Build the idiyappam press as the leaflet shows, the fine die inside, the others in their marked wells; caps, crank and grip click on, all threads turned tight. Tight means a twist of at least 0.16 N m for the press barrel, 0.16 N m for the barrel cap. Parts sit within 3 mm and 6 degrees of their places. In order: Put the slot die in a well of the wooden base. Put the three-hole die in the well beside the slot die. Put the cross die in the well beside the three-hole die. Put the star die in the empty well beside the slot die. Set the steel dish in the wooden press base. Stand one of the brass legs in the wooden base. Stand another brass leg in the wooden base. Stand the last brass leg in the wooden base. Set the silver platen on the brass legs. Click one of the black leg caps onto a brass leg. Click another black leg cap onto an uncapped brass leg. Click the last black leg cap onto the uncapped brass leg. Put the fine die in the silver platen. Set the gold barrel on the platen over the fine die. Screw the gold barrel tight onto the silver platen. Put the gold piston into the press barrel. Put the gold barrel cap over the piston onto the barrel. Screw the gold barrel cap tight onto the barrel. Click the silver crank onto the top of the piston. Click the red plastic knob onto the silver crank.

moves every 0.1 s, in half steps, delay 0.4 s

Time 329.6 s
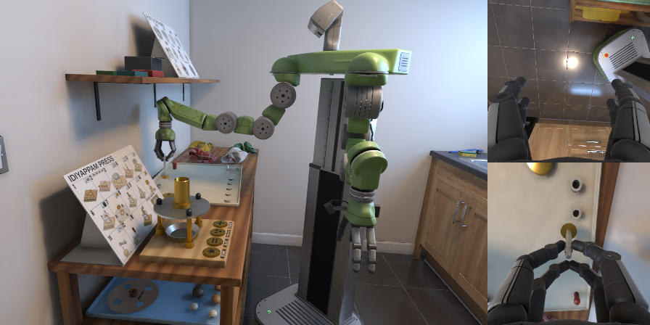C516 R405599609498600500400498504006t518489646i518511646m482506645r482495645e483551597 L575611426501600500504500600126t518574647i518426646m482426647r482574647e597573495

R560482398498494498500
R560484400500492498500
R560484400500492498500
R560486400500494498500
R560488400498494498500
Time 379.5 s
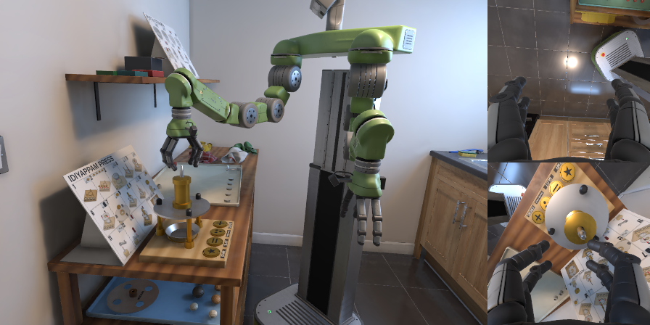C516 R450571484500600502420501440057t519463646i518536646m482537646r482463647e498535537 L575592425500600500504500600126t518574647i518426646m482426647r482574647e597554496

R484520610502530500500
R484522610502528500500
R482522610500528500500
R482522610500530500500
R484524610502530500500
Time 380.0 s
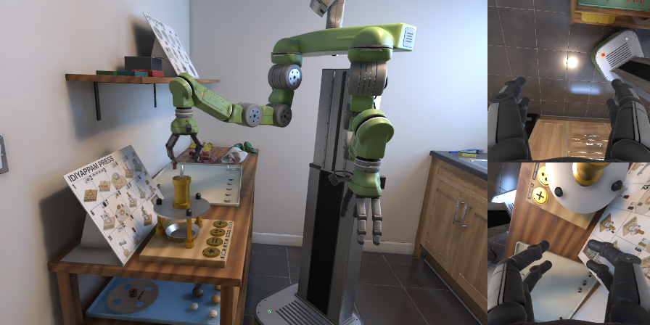C516 R447574515501600501406501465057t519463646i518537646m482537646r482463647e503537557 L575592426500600500504500600126t518574647i518426646m482426647r482574647e597554495

R484524610502530500500
R486526607502528500500
R486526607502528500500
R488528607500528500500
R488526609500530502500
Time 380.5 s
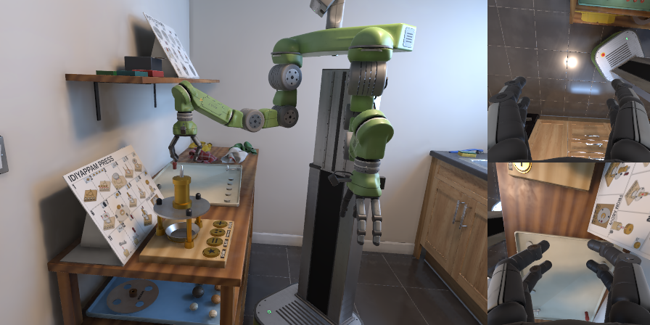C516 R442581543501600500400501491057t519463646i518537646m482537646r482463647e507544572 L575592426500600500504500600126t518574647i518426646m482426647r482574647e597554495

R492526608502530502500
R494526608502528500500
R498528609502528500500
R500526609500530500500
R504526609502530502500
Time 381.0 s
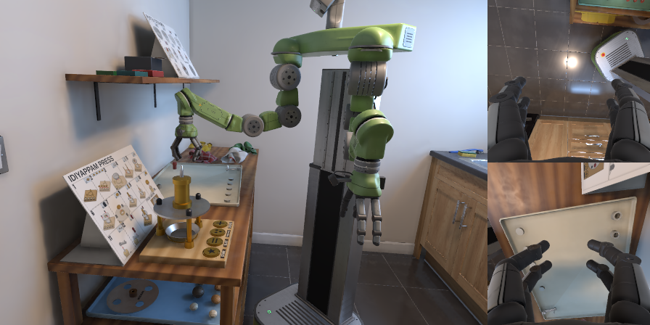C516 R438588571501600500402501517057t519463646i518537646m482537646r482463647e509551583 L575592426500600500504500600126t518574647i518426646m482426647r482574647e597554495

R508526608502528502500
R516526607502528500500
R522524606500528500500
R530526605500530502500
R536526604502530502500
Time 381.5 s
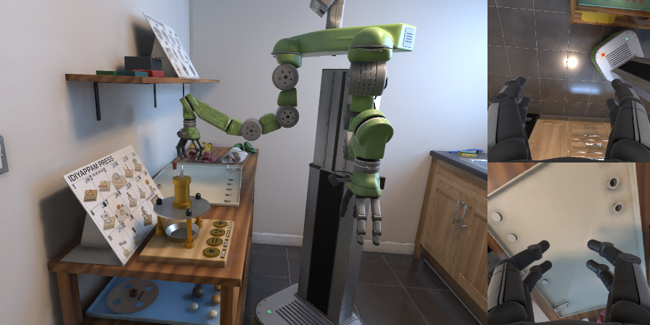C516 R438594597501600500408501540057t519463646i518537646m482537646r482463647e510557592 L575592426500600500504500600126t518574647i518426646m482426647r482574647e597554495

R543526601502530500500
R547524596502528500500
R552524593502528500500
R558524592502528500500
R564524589502530500500
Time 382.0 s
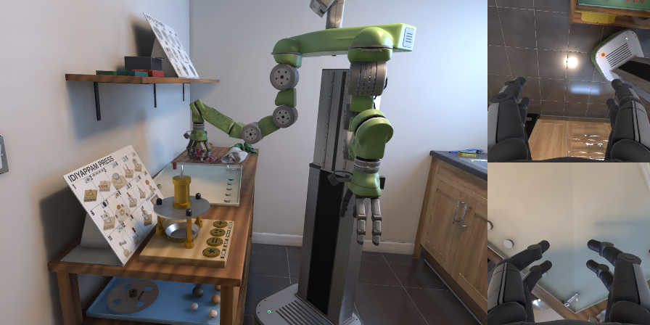C516 R445602627501600499424501565057t519463646i518537646m482537646r482463647e513563601 L575592426500600500504500600126t518574647i518426646m482426647r482574647e596554495

R568524587502530500500
R571524582500528500500
R575524580502528500500
R576524578502528500500
R578524577502530500500
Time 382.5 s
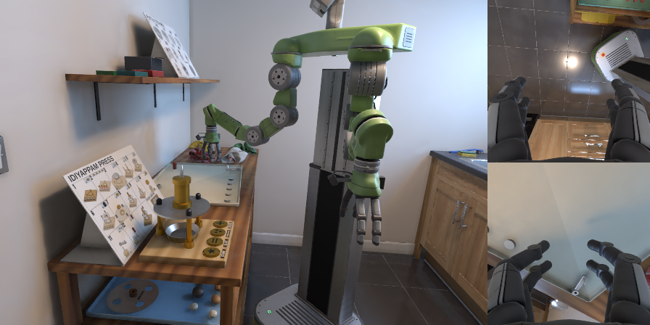C516 R459609651500600499444501583057t519463646i518537646m482537646r482463647e518567607 L575592426500600500504500600126t518574647i518426646m482426647r482574647e596554495

R577524571502528500500
R574522564502526500500
R560520552502520500500
R542516534502514500500
R523508517500508500500
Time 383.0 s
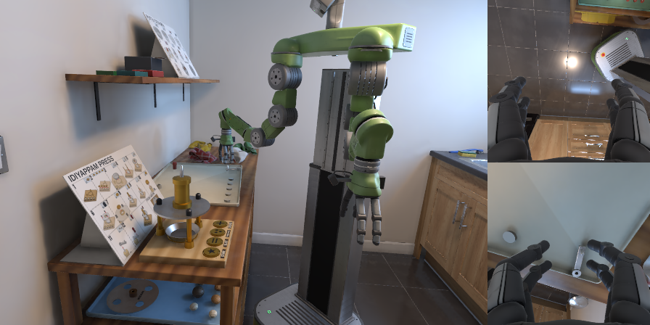C516 R477615670500600499465501594057t519463646i518537646m482537646r482463647e524570613 L575592426500600500504500600126t518574647i518426646m482426647r482574647e596554495

R511502506
hold
R502500498502500500500
R500498498
hold
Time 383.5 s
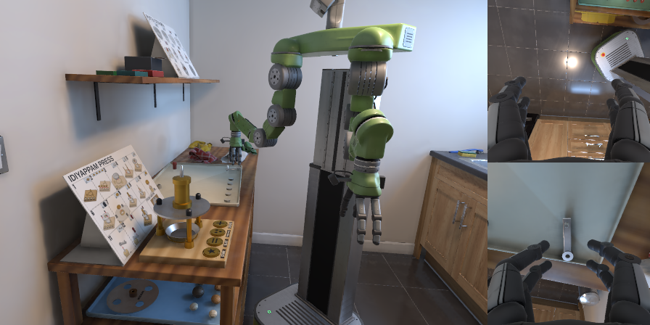C516 R490620682500600499481501598057t519463646i518537646m482537646r482463647e528571617 L575592426500600500504500600126t518574647i518426646m482426647r482574647e596554495

hold
hold
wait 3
R506512497t500505500i500495500m500495500r500505500
R510526497
R510538497r500505500
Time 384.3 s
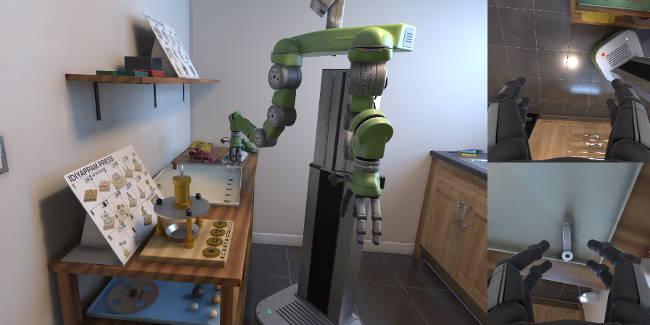C516 R490620682500600500481500598057t519463646i518537646m482537646r482463647e528571617 L575592426500600500504500600126t518574647i518426646m482426647r482574647e596554495

R506540499500502500500t500504500i500496500m500495500r500505500
R502536500t500504500i500496500r500505500
R502526500t500504500i500496500m500496500r500505500
R502512500t500504500i500496500m500496500r500505500
Rt500504500i500496500m500496500r500505500
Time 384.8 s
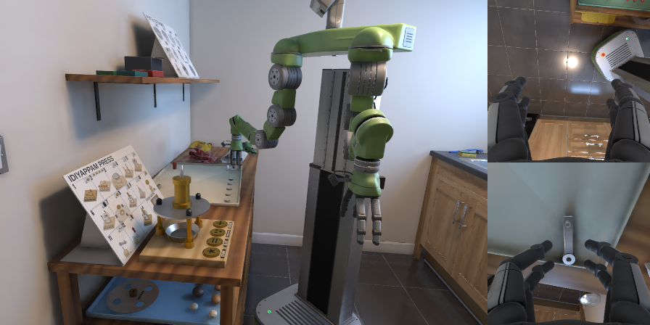C516 R491626682500600500481500598048t519468646i518532646m482533646r482467647e529573615 L575592426500600500504500600126t518574647i518426646m482426647r482574647e596554495

Rt500504500i500496500m500496500r500505500
Rt500504500i500496500m500496500r500505500
Rt500504501i500496501m500496501r500505500
Rt500504500i500496500m500496500r500505500
Rt500505500i500496500m500496500r500505500
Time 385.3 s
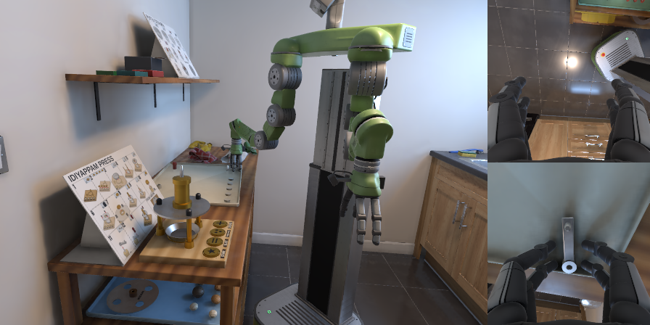C516 R491631682500600500482500598037t519474646i518527646m482527646r482474647e529574615 L575592426500600500504500600126t518574647i518426646m482426647r482574647e596554495

Rt500505500i500495500m500495500r500506500
Rt500505500i500495500m500495500r500506500
Rt500505500i500495500m500495500r500506500
Rt500505500i500495500m500499500r500501500
Rt500505500i500495500m500500499r500501499
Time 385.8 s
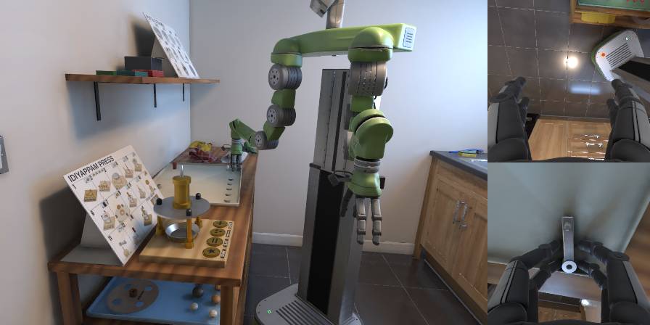C516 R491631682500600500482500598025t519481646i518521646m482522646r482480647e529574615 L575592426500600500504500600126t518574647i518426646m482426647r482574647e596554495

Rt499500500i500495500
Rt499505498i500493497m500491497r500510497
Rt500514493i500480490m500477491r500523490
Rt500523488i500470483m500466484r500534483
Rt500525486i500468481m500464481r500536480
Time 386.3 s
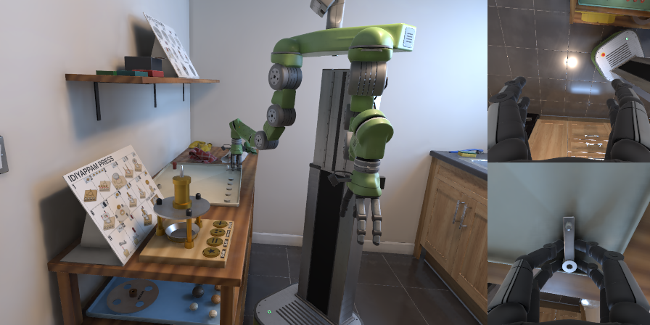C516 R491631682500600500481500598013t519487647i518516647m482520647r482482647e529574615 L575592426500600500504500600126t518574647i518426646m482426647r482574647e596554495

Rt500524487m500465482
R502498498r500535481
R501498496t500523488
hold
hold
hold
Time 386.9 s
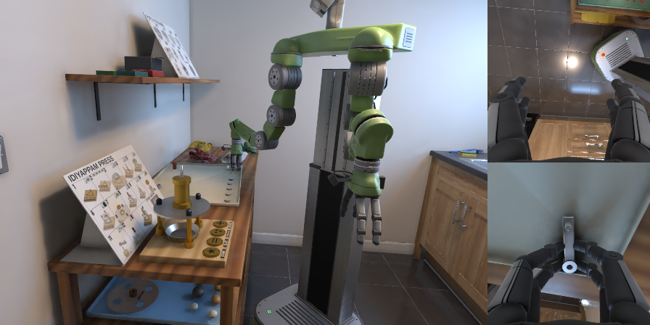C516 R491631682500600500481500598009t518488646i518514646m482518646r482484646e529574615 L575592426500600500504500600126t518574647i518426646m482426647r482574647e596554495

R500476500500498500500
R500454498500494500500
R490440487500480500500
R480442473500468500500
R470446462500462500500
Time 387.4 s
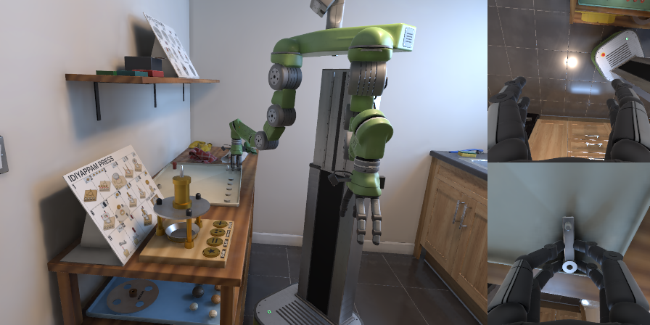C516 R491631681500600500481500598009t518488646i518514646m482518646r482485646e529574614 L575592426500600500504500600126t518574647i518426646m482426647r482574647e596554495

R463458455498460500500
R457466454498460500500
R454470452498460500500
R454474450500460500500
R454476450500460500500
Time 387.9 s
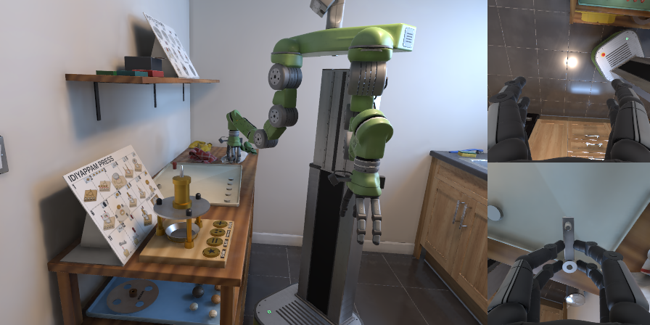C516 R486617675500600500459500591009t518488646i518514646m482518646r482485646e528571613 L575592426500600500504500600126t518574647i518426646m482426647r482574647e596554495

R454480450498460500500
R452480451498460500500
R452482449498462502500
R452484449500462502500
R452486449500460500500
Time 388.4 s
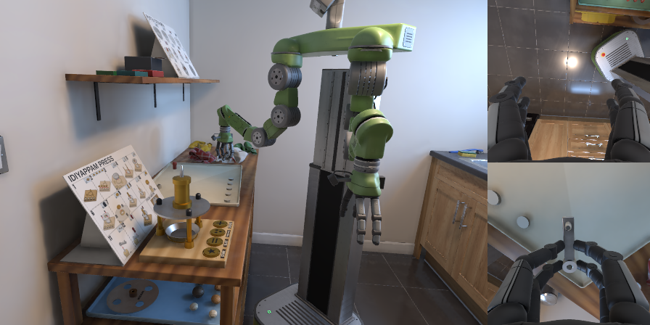C516 R474610662500600501429500570009t518488646i518514646m482518646r482485646e525569609 L575592426501600500504500600126t518574647i518426646m482426647r482574647e596554495

R452486449500460500500
R454484448498460502500
R457486446498460500500
R459484443498460500500
R461486441500460500500
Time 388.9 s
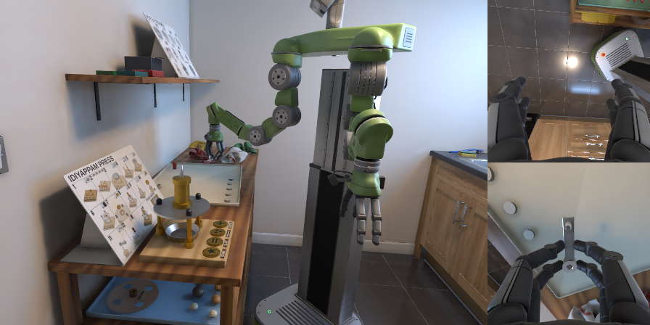C516 R462607650501600501410500544009t518488646i518514646m482518646r482485646e521566606 L575592426500600500504500600126t518574647i518426646m482426647r482574647e596554495

R465484441500462502500
R470484438498462502500
R474482435498460500500
R476482435500460500500
R480482432500460500500
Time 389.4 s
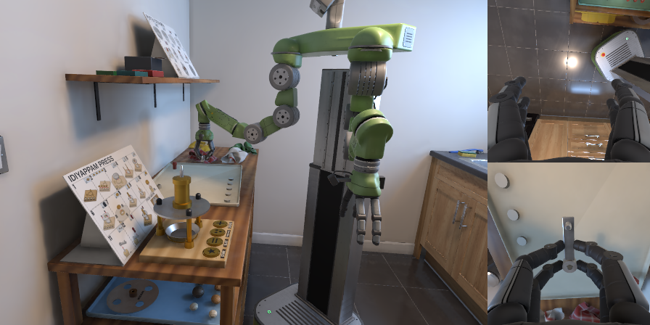C516 R449603634501600501400501505009t518488646i518514646m482518646r482485646e516563603 L575592426501600500504500600126t518574647i518426646m482426647r482574647e596554495

R486480431498460500500
R490480431498460500500
R492478432498462502500
R494478432498460500500
R496478432500460500500
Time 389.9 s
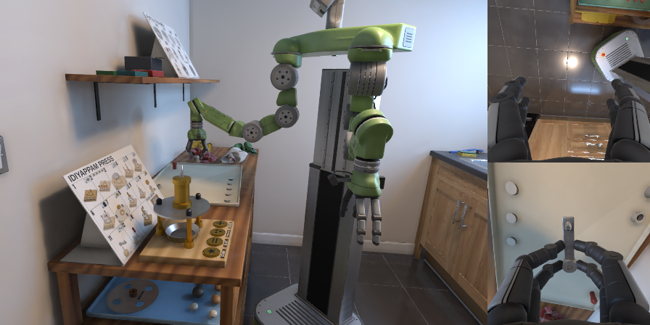C516 R442599617501600501405501469009t518488646i518514646m482518646r482485646e513560598 L575592426501600500504500600126t518574647i518426646m482426647r482574647e596554495

R499478429500460500500
R501478429498462500500
R502478431498460500500
R504478431498460500500
R506478430500460500500
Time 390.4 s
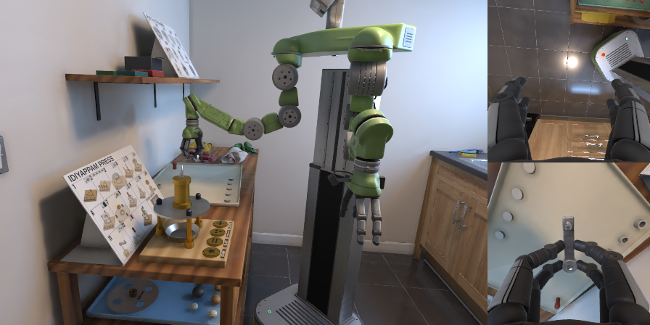C516 R440594599500600501422501437009t518488646i518514646m482518646r482485646e512557593 L575592426500600500504500600126t518574647i518426646m482426647r482574647e596554495

R506478432500462500500
R506478432498460500500
R506476432498460500500
R506476432500460500500i499468481m499465482r499534481
R508476432500460500500
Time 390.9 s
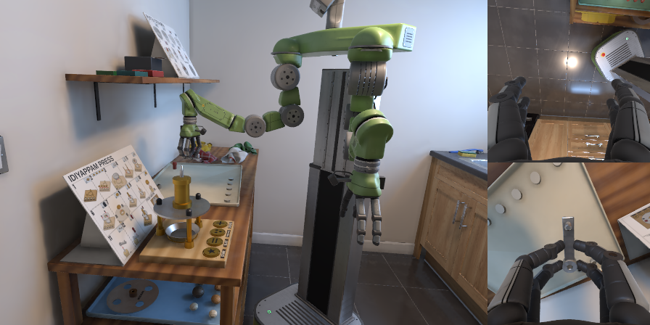C516 R440588580500600501450501414009t518488646i518514646m482518646r482485646e513552587 L575592426500600500504500600126t518574647i518426646m482426647r482574647e596554495

R508476430498460500500
R510478432498462500500
R510478432500462500500
R510476432500460500500
R510476432498460498500
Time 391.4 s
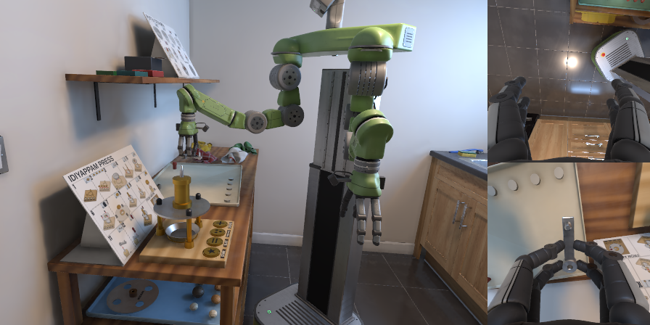C516 R441583562500600501484501401009t518488646i518514646m482518646r482485646e512547581 L575592426500600500504500600126t518574647i518426646m482426647r482574647e596554495

R510476434498460500500
R510478434498460500500
R510478434500460500500
R510478432500462500500t501523487i499468481m499465482r499534481
R510478432498462500500i499468481m499465482r499534481
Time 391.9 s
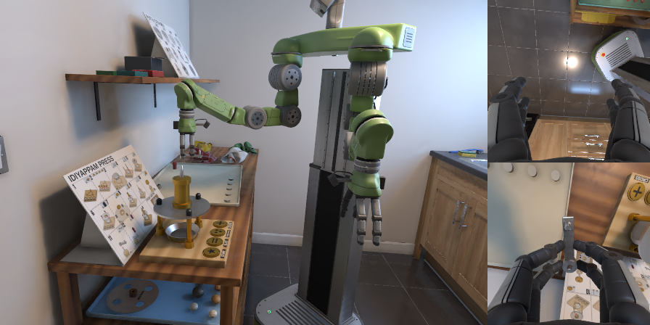C516 R443577543500600500520500402009t518488646i518514646m482518646r482485646e510541574 L575592426500600500504500600126t518574647i518426646m482426647r482574647e597554495

R512478431498460500500i499468481m499466482r499534481
R512476433498460500500i499467481m499466482r499534481
R512478433500460500500i499467481m499466483r499534482
R510478434500460500500i499467481m499466483r499534482
R510478432498460500500i499467481m499466483r499534482
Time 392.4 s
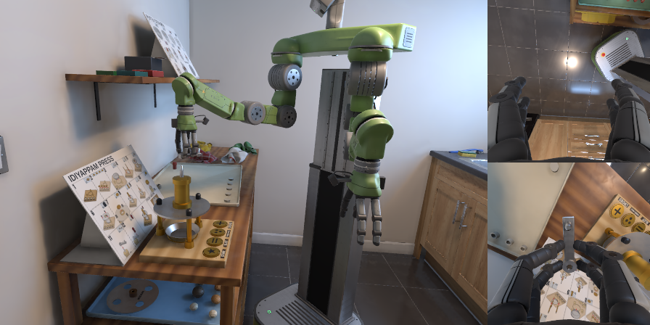C516 R445573527500600500550500413009t519488646i518514646m482518646r482484646e507535566 L575592426500600500504500600126t518574647i518426646m482426647r482574647e597554495

R510478432498460500500i499467481m499466483r499534482
R512480433498462500500i499467481m499466482r499534481
R512480433498462500500
R512480433498460500500
R510480432498460500500e491456457 Le500502498
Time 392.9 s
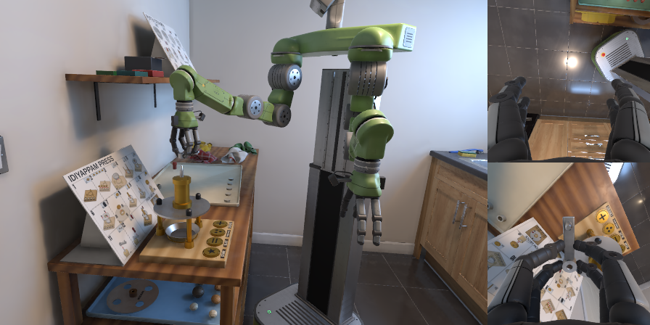C516 R448567507500600500580500440009t519488646i518514646m482518646r482484646e504529556 L575592425500600500504500600126t518574647i518426646m482426647r482574647e597554496

R510484434498460500500e491464455
R511488436498462502500
R510496448498470502500
R505500467498478500500
R502502488
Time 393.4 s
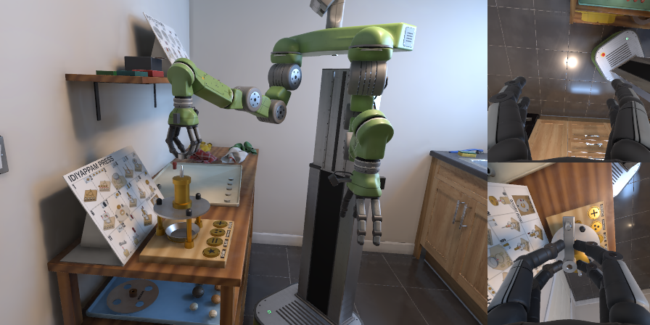C516 R451563488501600500596499472009t520488646i518514646m482518646r482484646e501520544 L575592425500600500504500600126t518574647i518426646m482426647r482574647e597554496

hold
R501498504
hold
hold
hold
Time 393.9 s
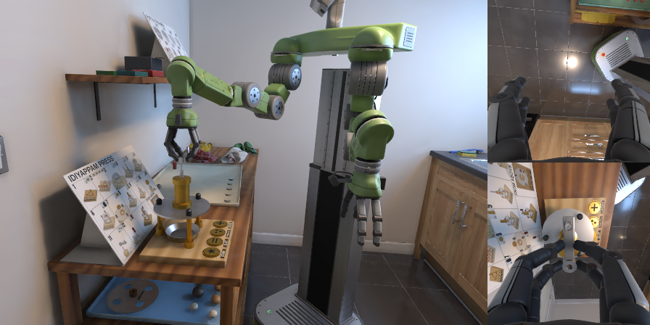C516 R452562478500600500600500493009t520488646i518514646m482518646r482484646e500516536 L575592425500600500504500600126t518574647i518426646m482426647r482574647e597554495

hold
R501498506
R501498508
hold
hold
hold
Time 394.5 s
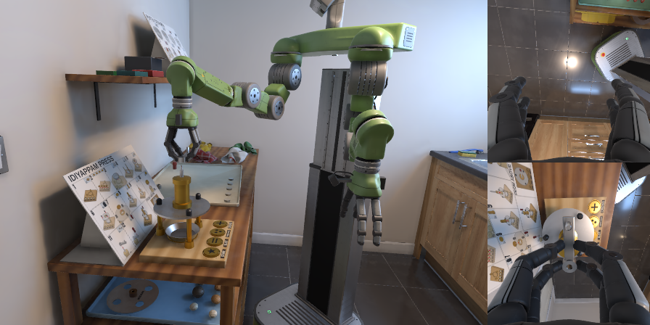C516 R452563478500600500600500492009t520488646i518514646m482518646r482484646e500517536 L575592425500600500504500600126t518574647i518426646m482426647r482574647e597554495

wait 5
R499500504500498502500
R497504505
R498508502
R500510502
R501514504
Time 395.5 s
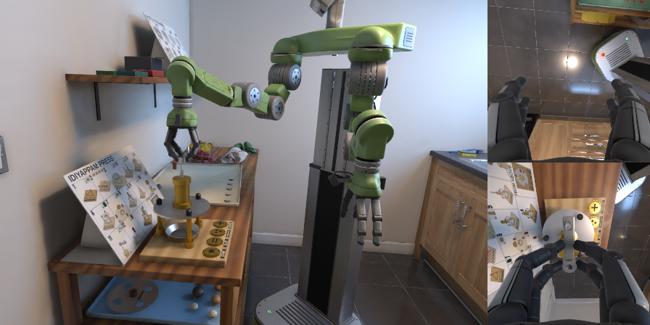C516 R452563478500600500600500492009t520488646i518514646m482518646r482484646e500517537 L575592425500600500504500600126t518574647i518426646m482426647r482574647e597554495

R503520504
R503522504
R501520504
R501510504
hold
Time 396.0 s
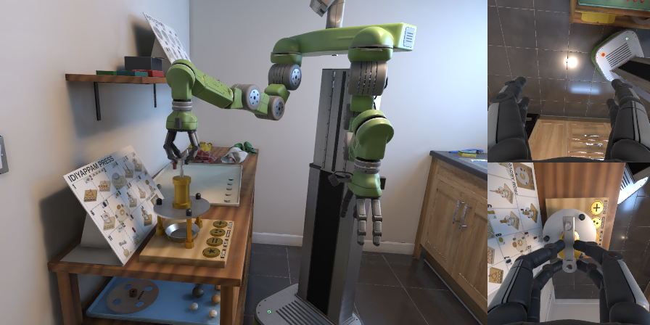C516 R451565478499600500600501493009t520488646i518514646m482518646r482484646e500519537 L575592425500600500504500600126t518574647i518426646m482426647r482574647e597554495

hold
Rt499518491i500474486m500473488r500527487
Rt500506498i500491497m500490497r500510497
Rt500499500i500501500m500501500r500499500
Ri500501500m500501500r500499500
Rt500499500i500501500m500501500r500499500
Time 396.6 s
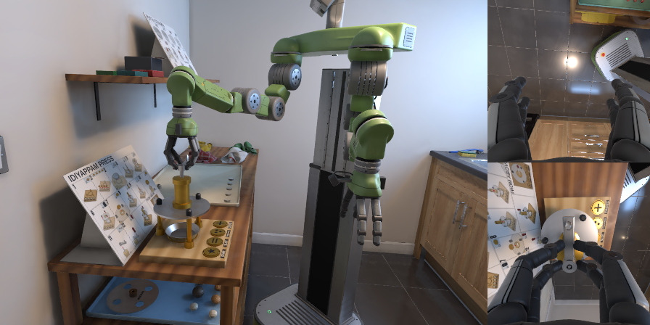C516 R451569478499600500600501493011t519487646i518514646m482518646r482483647e500522537 L575592425500600500504500600126t518574647i518426646m482426647r482574647e597554495

Rt500498500i500502500m500502500r500499500
Rt500493500i500505500m500505500r500495500
Rt500491500i500507500m500506500r500494499
Rt499493500i500505500m500504500r500496499
Rm500501500r500498500
Rm500498500
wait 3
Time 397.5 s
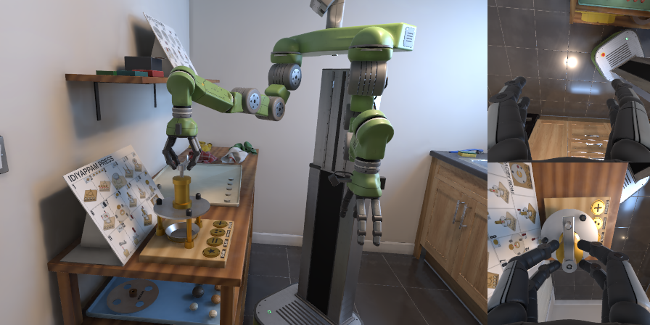C516 R451569478499600500600501493026t519479646i518521646m482524647r482478647e500521537 L575592425500600500504500600126t518574647i518426646m482426647r482574647e597554495

R501496504
R501490504
R501482504
R503480504
R505482503
hold
R503496504
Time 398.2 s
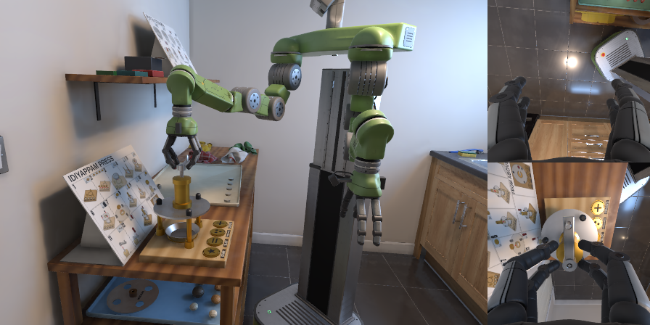C516 R451569478499600500600501493029t518477646i518522646m482523646r482476647e500521537 L575592425500600500504500600126t518574647i518426646m482426647r482574647e597554495

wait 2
Rt500504500i500496500m500495500r500505500
hold
Rt500504500i500496500m500495500r500505500
Rt500504500i500496500m500495500r500505500
Rt500504500i500496500m500495500r500505500
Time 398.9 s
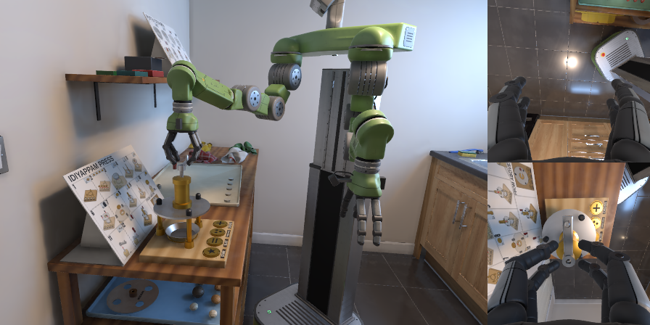C516 R452566478499600500600501493029t518477646i518522646m482523646r482476647e500519537 L575592425500600500504500600126t518574647i518426646m482426647r482574647e597554495

Rt500504500i500496500m500495500r500505500
Rt500504500i500496500m500495500r500506500
Rt500504500i500496500m500495500r500505500
Rt500504500i500496500
Rt500502499i500496498m500494497r500507497
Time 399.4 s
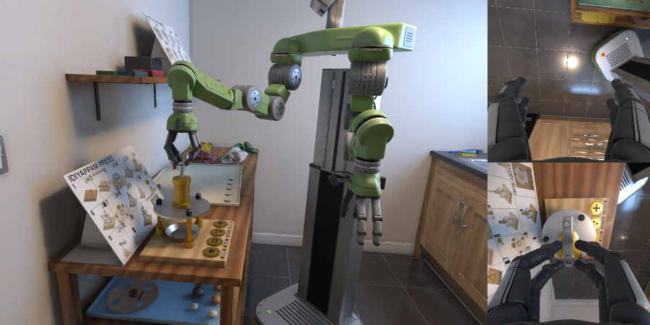C516 R452566478499600500600501493017t518484646i518516646m482516647r482484647e500519537 L575592425500600500504500600126t518574647i518426646m482426647r482574647e597554495

Rt500512494i500482491m500479489r500522489
Rt500520489i500470482m500467480r500534479
Rt500522487i500469480m500461475r500539474
Rt500517490i500476485m500463477r500537476
Rt500510494i500486492m500471484r500529484
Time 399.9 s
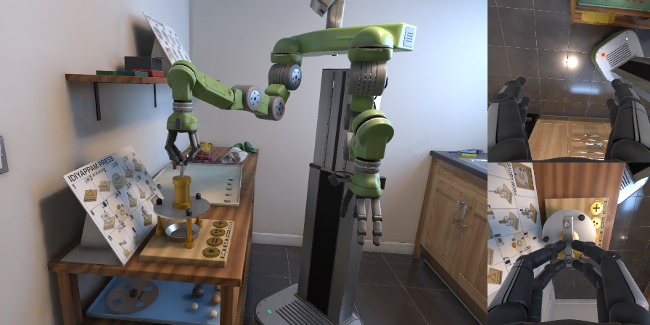C516 R452565478499600500600501493005t518489646i518511645m482513647r482487647e500519537 L575592425500600500504500600126t518574647i518426646m482426647r482574647e597554495

Rt500503497i500495497m500480490r500520490
Rt500496501i500505502m500490496r500510496
Rt500493502i500509503m500494498r500506497
hold
Rt500503498i500496498m500485493r500515493
Rt500521489i500473483m500465479r500536478
Rt500533477i500457465m500451459r500550458
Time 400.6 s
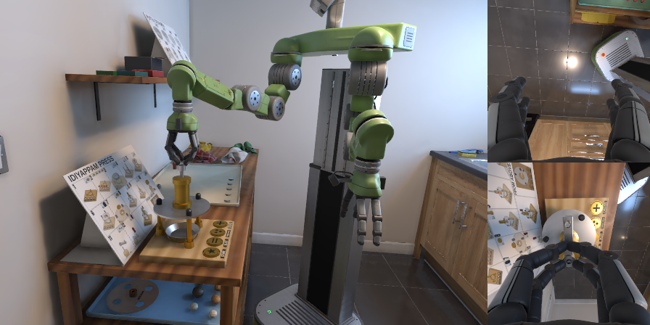C516 R452566478499600500600501493000t518492643i518504642m482513647r482487647e500519537 L575592425500600500504500600126t518574647i518426646m482426647r482574647e597554495

Rt500530478i500461465m500448453r500553452
Rt500524483i500468474m500452461r500549461
Rt500518488i500475482m500458470r500543469
Rt500512493i500482489m500465478r500536478
Rt500505496i500491495m500473485r500528485
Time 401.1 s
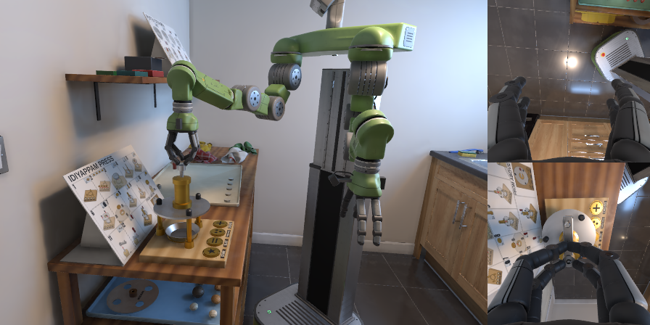C516 R452566478499600500600501493000t518494642i518503641m482513647r482487647e500519537 L575592425500600500504500600126t518574647i518426646m482426647r482574647e597554495

Rt500499500i500500499m500482492r500519492
Rt500492503i500510504m500492497r500509497
Rt500491503i500512505m500494498r500507498
hold
Rt500512494i500484492m500473486r500527486
Rt500530482i500461472m500456467r500545467
Rt500536475i500454459m500448453r500553452
Rt500525482i500466471m500449457r500551456
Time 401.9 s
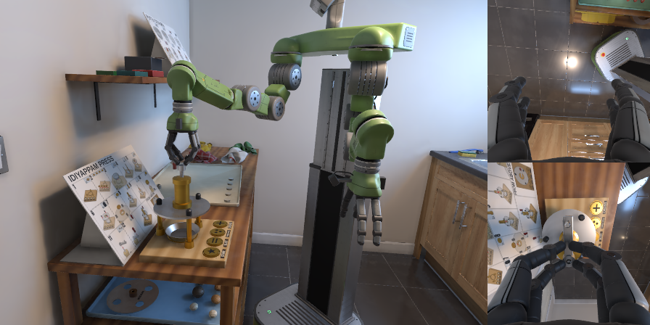C516 R452566478499600500600501493007t518487644i518510643m482513647r482487647e500519537 L575592425500600500504500600126t518574647i518426646m482426647r482574647e597554495

Rt500519487i500473480m500454465r500546465
Rt500513492i500480487m500461474r500540473
Rt500507496i500488493m500468481r500532481
Rt500500499i500497499m500477488r500524488
Rt500494502i500506503m500486494r500514494
Rt500489504i500514506m500494498r500506498
hold
Rt500510495i500488493m500473486r500527485
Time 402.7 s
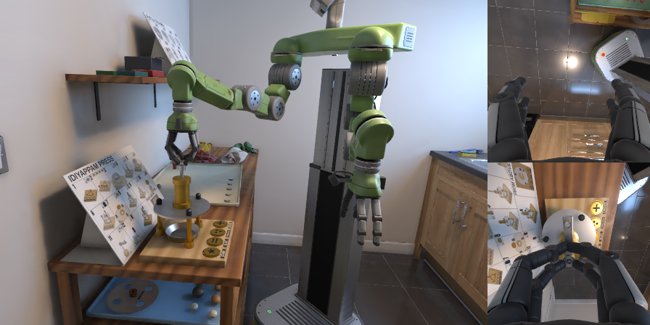C516 R452566478499600500600501493000t518493641i518503640m482513647r482487647e500519537 L575592425500600500504500600126t518574647i518426646m482426647r482574647e597554495

Rt500529483i500462473m500456468r500545467
Rt500537475i500454459m500448452r500553452
Rt500525483i500467472m500449456r500551455
Rt500518488i500474481m500454465r500546464
Rt500512492i500482488m500461473r500540473
